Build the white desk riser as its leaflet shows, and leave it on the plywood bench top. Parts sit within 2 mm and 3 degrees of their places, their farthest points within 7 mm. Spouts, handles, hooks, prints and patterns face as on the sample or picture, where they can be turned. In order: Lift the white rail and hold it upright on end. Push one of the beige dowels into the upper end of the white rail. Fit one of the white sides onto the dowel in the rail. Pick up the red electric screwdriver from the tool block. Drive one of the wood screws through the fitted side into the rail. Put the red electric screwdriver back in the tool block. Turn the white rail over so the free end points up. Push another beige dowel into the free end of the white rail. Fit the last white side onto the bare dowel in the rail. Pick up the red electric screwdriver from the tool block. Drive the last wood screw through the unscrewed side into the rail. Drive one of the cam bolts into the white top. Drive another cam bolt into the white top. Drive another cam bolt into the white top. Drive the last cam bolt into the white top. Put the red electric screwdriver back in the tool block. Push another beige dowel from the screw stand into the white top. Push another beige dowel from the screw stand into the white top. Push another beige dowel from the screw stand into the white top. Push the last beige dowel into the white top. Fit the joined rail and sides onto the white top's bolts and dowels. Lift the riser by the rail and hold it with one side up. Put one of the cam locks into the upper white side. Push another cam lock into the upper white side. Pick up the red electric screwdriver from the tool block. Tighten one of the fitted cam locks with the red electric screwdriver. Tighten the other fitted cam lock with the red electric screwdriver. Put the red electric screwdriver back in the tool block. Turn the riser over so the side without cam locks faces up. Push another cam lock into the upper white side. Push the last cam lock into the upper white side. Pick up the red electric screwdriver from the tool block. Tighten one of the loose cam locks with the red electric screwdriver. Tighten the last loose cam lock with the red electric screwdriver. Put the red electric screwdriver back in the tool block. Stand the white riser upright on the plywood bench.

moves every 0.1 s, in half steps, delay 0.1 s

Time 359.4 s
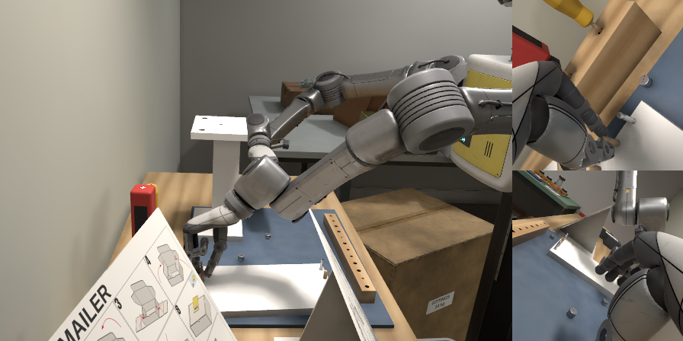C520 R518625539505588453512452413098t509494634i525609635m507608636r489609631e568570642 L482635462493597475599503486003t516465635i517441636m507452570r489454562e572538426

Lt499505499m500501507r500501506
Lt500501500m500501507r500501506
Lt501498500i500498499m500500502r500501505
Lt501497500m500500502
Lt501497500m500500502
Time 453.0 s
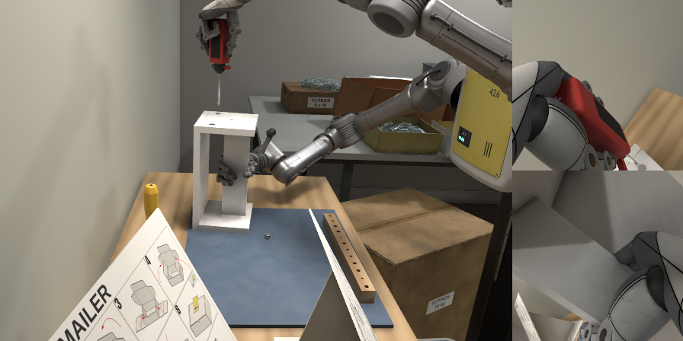C520 R496609535509501400400498491020t515525631i524566631m507555631r489565630e586604640 L481535559502600507592501461035t514475634i527424636m509424635r489454560e575500492

Rt496542485 L507504496t506453479
Rt496542484 L507512496499500501500t506453479e498508507
Rt496542484 L506516497t506453479e498510507
Rt497542484 L506514497t506453479e497510503
Rt497542485 L507508496t506453479e494510503
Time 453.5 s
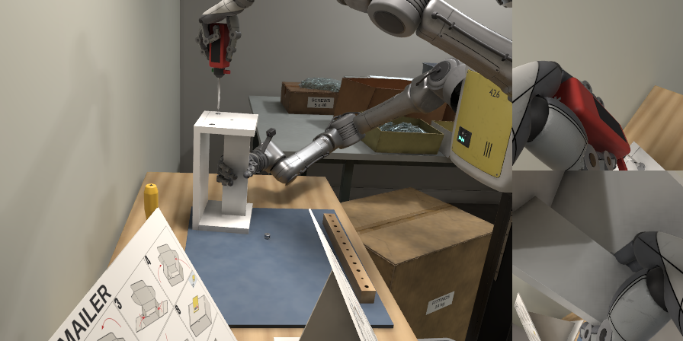C520 R496609535509501400400498491020t515525631i524566631m508555631r489565630e586604640 L481539559502600507592501461035t514475634i527424636m509424635r489454560e574500491

Rt497542485 L507504496t506453479e496512504
Rt497542485 L507502496t506453479e496512507
Rt497542484 L506504497t506453479e497514508
Rt497542484 L506502497t507453479e497512508
Rt497542485m498491496 L507502499t507453479e497512508
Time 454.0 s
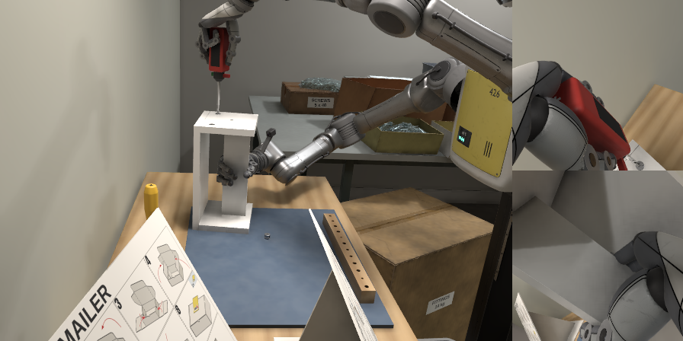C520 R496609535509501400400498491020t515525631i524566631m508555631r489565630e586604640 L481541559502600507592501461035t514475634i527424636m509424635r489454560e574500490

Rt497542485 L506500497t507453479e498512510
Rt497542485 Lt507453479
Rt497542484m499492496 L506500497t507453479
Rt497542484 Lt507453479
Rt497542485 Lt507453479
Rt497542485 L506502497t507453479
Rt497542485m500493498 Lt507453479
